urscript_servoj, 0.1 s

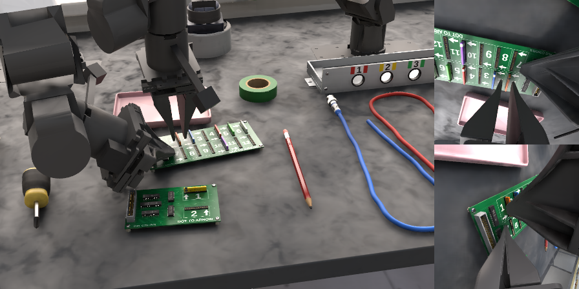R joints 16 37 95 46 39 5, 375 -70 775, -19 75 -63, -12 62 77, 0. L joints 53 44 66 75 82 -115, 345 -54 784, -16 -3 -99, 22 -98 0, 13. Camera 987 -26 1176, -84 3 -55, 7 100 -4
servoj([0.2800, 0.6529, 1.6498, 0.8001, 0.6870, 0.0873]) # right
rq_move(255) # right
servoj([0.9258, 0.7607, 1.1435, 1.3069, 1.4241, -2.0024]) # left
rq_move(209) # left

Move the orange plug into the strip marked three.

servoj([0.9259, 0.7607, 1.1435, 1.3022, 1.4213, -2.0032]) # left
rq_move(254) # left
